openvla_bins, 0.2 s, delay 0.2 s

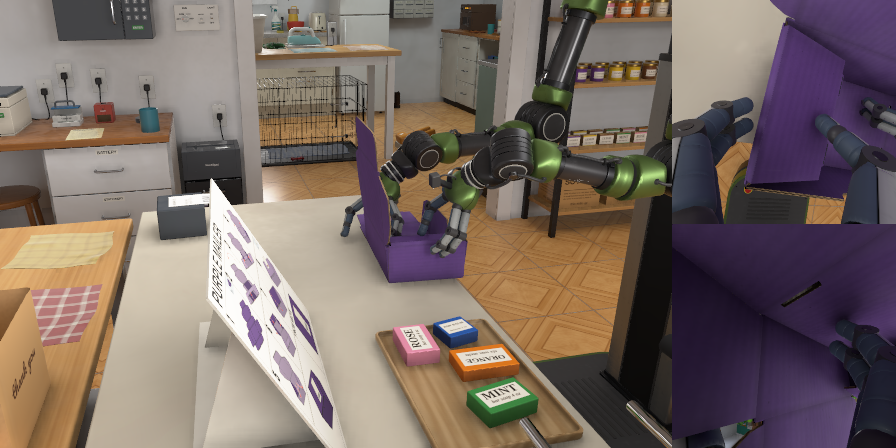R 74 25 1390, -29 93 -24, 88 16 -45, 98, tips 0 -58 146, 12 58 146, -12 55 147. L 193 30 1216, -46 84 29, -29 -46 84, 63, tips 0 41 145, 12 -39 147, -12 -39 147. Base. Camera 545, -1 -93 -36

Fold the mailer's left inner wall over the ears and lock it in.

128 128 128 128 128 128 191 128 127 129 128 128 128 128 129 128 142 129 131 151 101 93 186 128 135 127 128 121 128 128 122 128 128 128 128
